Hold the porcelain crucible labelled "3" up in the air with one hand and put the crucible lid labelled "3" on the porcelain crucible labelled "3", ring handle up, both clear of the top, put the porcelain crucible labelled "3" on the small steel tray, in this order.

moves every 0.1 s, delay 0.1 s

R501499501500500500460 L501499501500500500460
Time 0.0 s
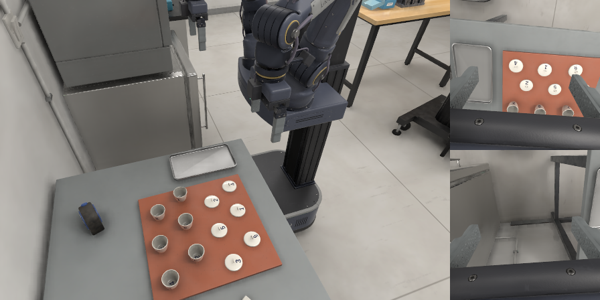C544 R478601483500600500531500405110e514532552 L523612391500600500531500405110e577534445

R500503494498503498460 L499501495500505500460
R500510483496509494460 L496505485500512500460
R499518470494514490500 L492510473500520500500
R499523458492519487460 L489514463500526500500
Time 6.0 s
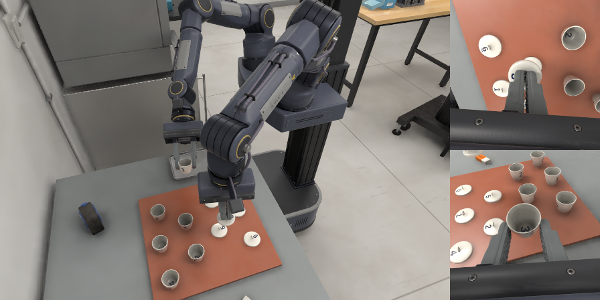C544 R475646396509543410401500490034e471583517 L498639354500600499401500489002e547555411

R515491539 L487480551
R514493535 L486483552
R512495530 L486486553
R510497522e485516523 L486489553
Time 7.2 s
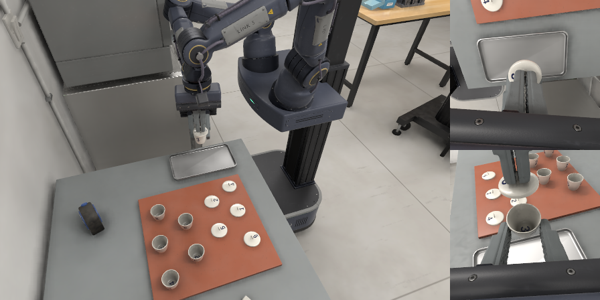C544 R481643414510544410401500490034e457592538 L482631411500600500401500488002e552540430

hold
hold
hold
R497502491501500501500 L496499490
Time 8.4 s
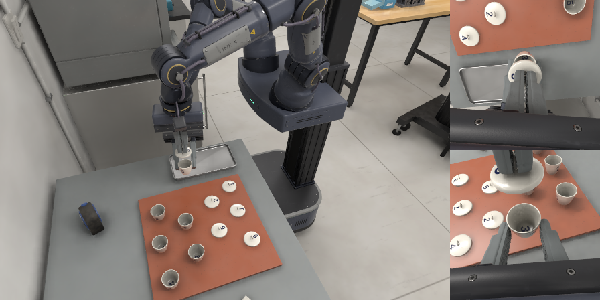C544 R471652386510554416401500489034e491583499 L471631384500600501401500488002e538551420

R492532478505501501500 L491498477
R496529490503501501500 L496498488
R498520499
R499512502500500500518
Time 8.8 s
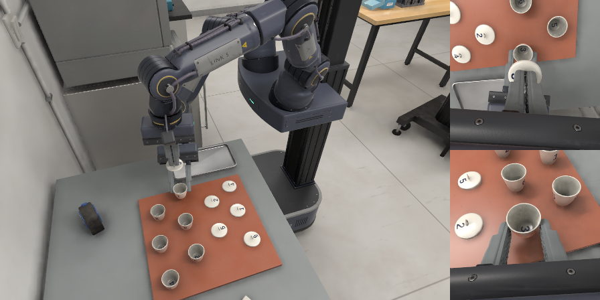C544 R469664379509558419401500489034e495599492 L469630377499600500401500488002e535555417

R499504502
R500502502
hold
hold
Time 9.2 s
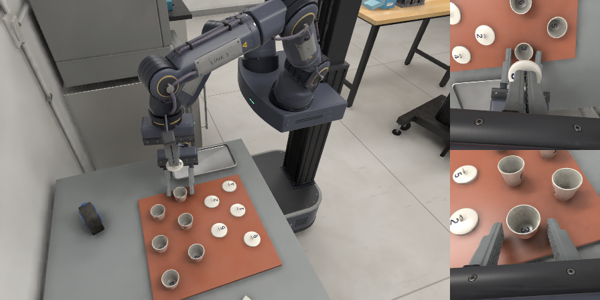C544 R468665379509558419401500489052e495600492 L469630377500600500401500488002e535555417

hold
hold
L501499501
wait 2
R501499501499500500500
R501499501495500500500
R501500501491500499500
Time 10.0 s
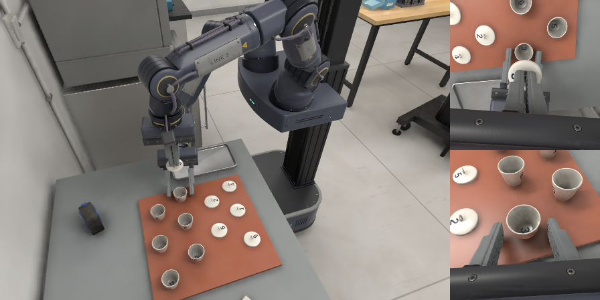C544 R469665379509556418401500489052e494600492 L469630377499600500401500488002e535555417

R500500501489501499500
R501499500489501499500
R501498501492500499500
R501499501
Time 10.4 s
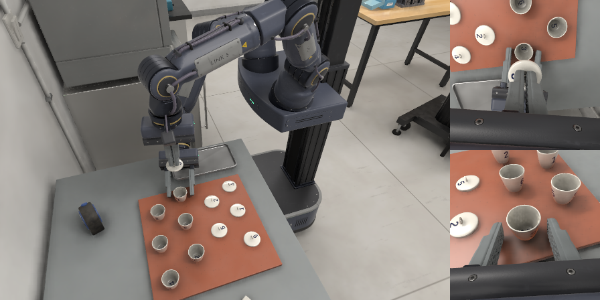C544 R468665379509544410401500490052e486603497 L469630377500600500401500488002e535555417

hold
R502499501500500500478
R501499502
hold
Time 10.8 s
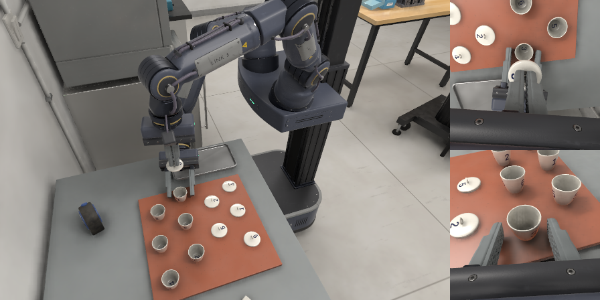C544 R469666378509544410401500490052e486603497 L469630377499600500401500488002e535555417

hold
hold
hold
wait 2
R501490503 L503499508
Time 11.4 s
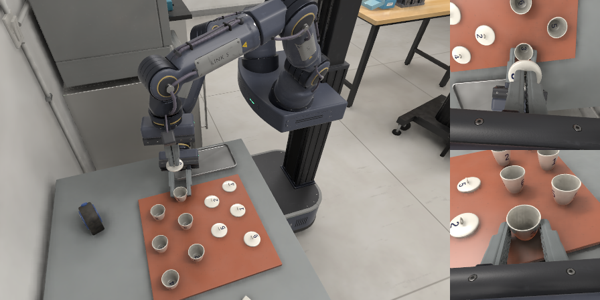C544 R469665378509544410401500490034e486603497 L469630377499600500401500488002e535555417

R502480505 L506499516
R504470511 L509498524
R507467518 L510499528
R508468526 L511499531
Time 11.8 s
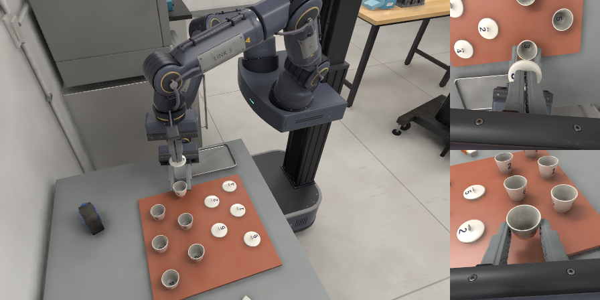C544 R470655382509543410400500490034e483592502 L472631385499600500401499488002e539550421

R511474531 L511499531
R513479535 L512499531
R514485536 L512499531500501499500
R514490538 L511499530
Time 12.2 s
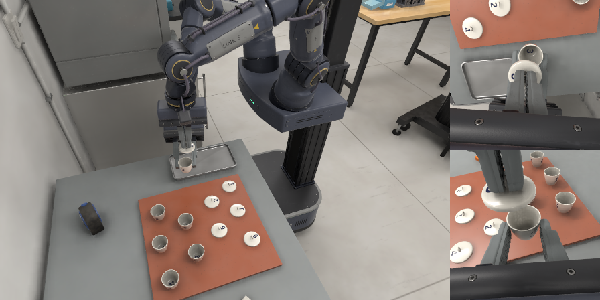C544 R474647394509543410400500490034e473582517 L476631396499600500401499489002e545545425

R515492539 L511499530
R514493535 L510499528
R512494529 L510499524
R510497522 L508499519
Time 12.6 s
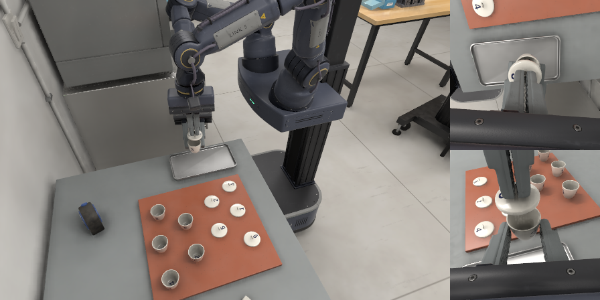C544 R479643408509544410400500490034e459591534 L480631408500600500401500489002e550541429

R506498516 L506499513
R504499509 L503500507
L501499503
hold
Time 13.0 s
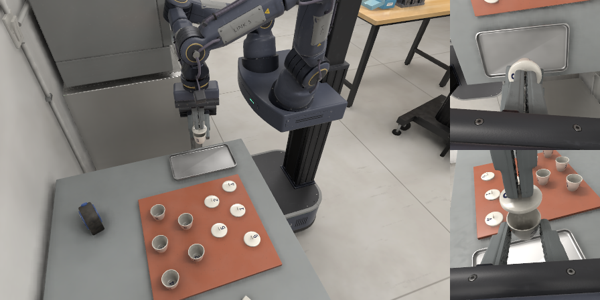C544 R482643414509543410401500490034e456594539 L482631412500600500401500489002e551540430

R500499501
L501500502
L500504504
L500508507
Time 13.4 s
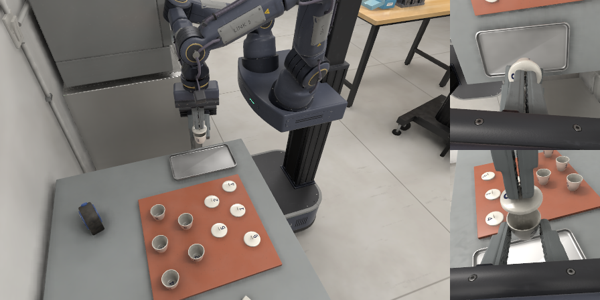C544 R481643414509544410401500490034e456594538 L482632412500600500401500489002e551540430

L500510506
L501508503
L501506501
L501504501
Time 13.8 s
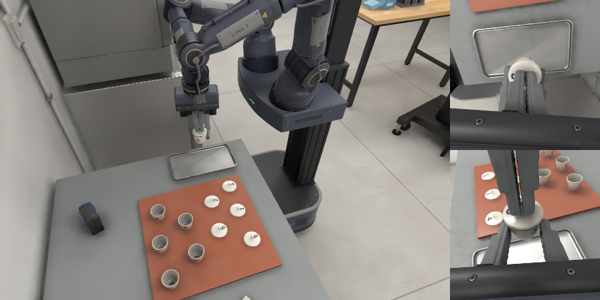C544 R481643414509544410401500490034e456594538 L482635414500600500401500489002e550541430

L501503501
L501503501499500500516
hold
hold
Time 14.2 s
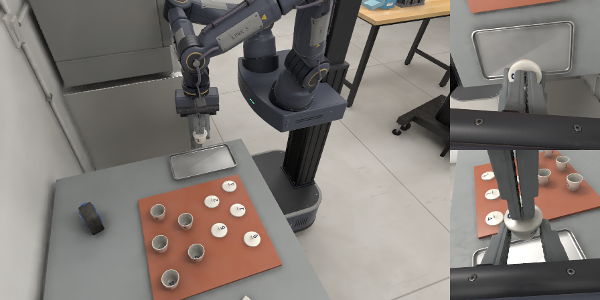C544 R481643414509544411401500490034e456594538 L482637414500600499401500489002e549541430

hold
hold
hold
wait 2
L502479491
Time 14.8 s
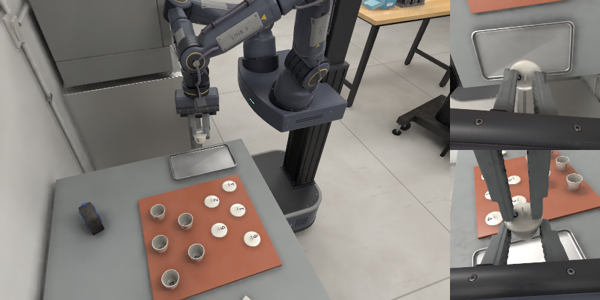C544 R481643414509544410401500490034e456594538 L482637414500600499401500489018e549541430

R501503502 L503462480500500500540
R500520505 L505459468500500500540
R498539508 L505469463500500500540
R497551507 L504478464500500500540
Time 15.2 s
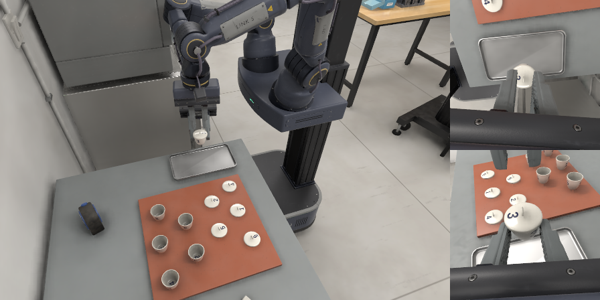C544 R481651415509544411401500490034e454603540 L483622401500600499401500489018e553540430

R499549504 L504487474500500500540
R501535502 L503494486500500500529
R502517502
R501505501 L501499501
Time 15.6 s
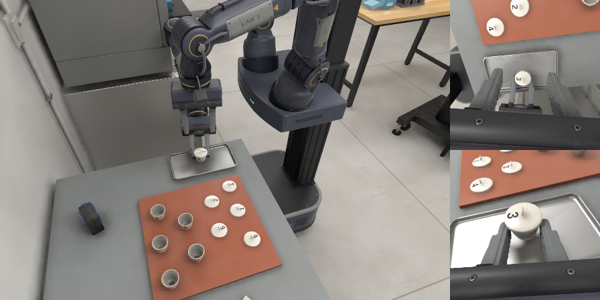C544 R481666416509543410401500490034e453620541 L484619394500600500401500489058e552541428

hold
hold
hold
hold
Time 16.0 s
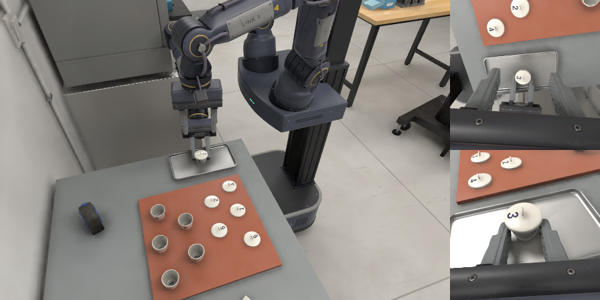C544 R481667416509543410401500490034e453620541 L484619394500600500401500489058e552541428

hold
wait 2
R500499501500500501518
hold
R500499501500500500500
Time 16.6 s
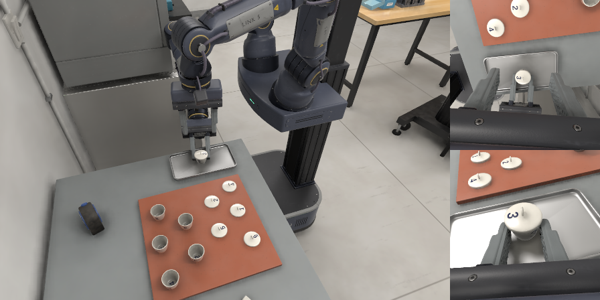C544 R480667416509544410401499490045e453620541 L484619394500600500401500489060e552541428

hold
R501499501
hold
R501496507500500500513
R499490517
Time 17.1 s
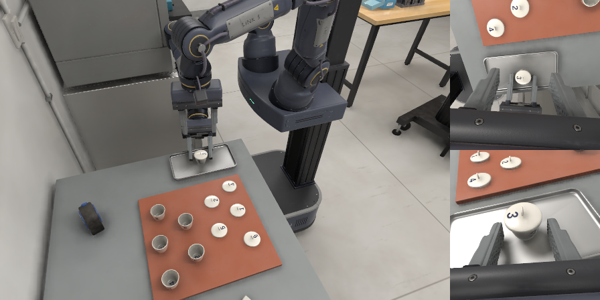C544 R481666417509544410401500490065e453620541 L484619394500600500401500489060e552541428

R497479526
R497467531
R498463529
R495505496500500499500 L491502501
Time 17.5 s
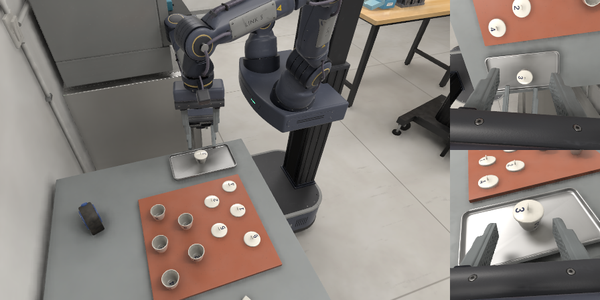C544 R482660424509543410400500490065e452616548 L486618394499600499401499489060e552541428

R494506496 L491504499
R494505496
L495500502
R497503500500500501500
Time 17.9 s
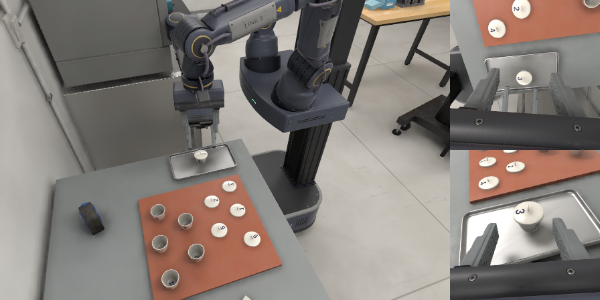C544 R481661422510543410401501490065e451615548 L485619393500600500401500489060e551542428

R497500502500500500500
hold
R494500502
R495504498500500501500 L497500501
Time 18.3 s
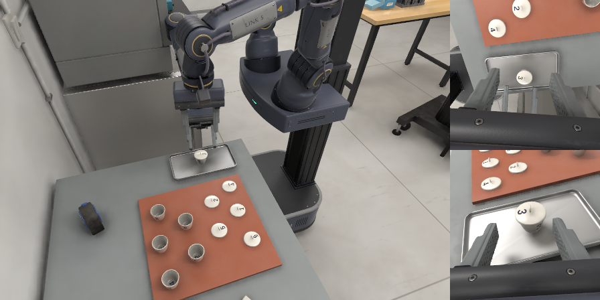C544 R482661422511542410401503489065e451616548 L485619394500600500401500489060e551542428

R495504497
hold
R497501500 L497500500
R498500500
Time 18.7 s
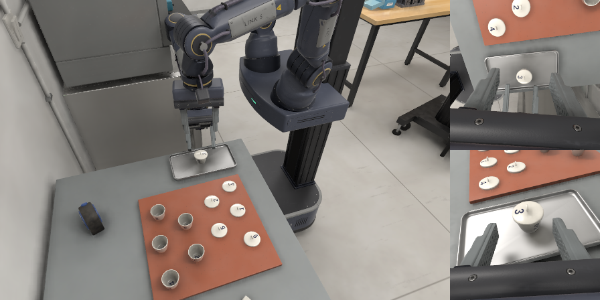C544 R481662422511542410401501489065e451616547 L485619394500600500401500489060e551541428

hold
hold
L497501500
hold
